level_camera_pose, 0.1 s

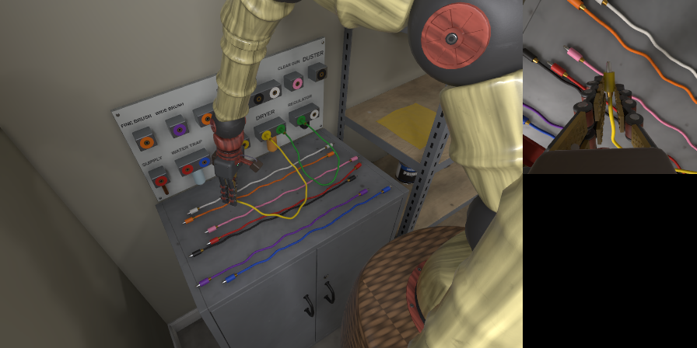R -170 676 628, -16 99 3, 37 3 93, 12. Base. Camera 781, -8 68 73, 99 11 0
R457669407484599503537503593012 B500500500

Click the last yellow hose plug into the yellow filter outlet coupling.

R462666415486599506552502586000
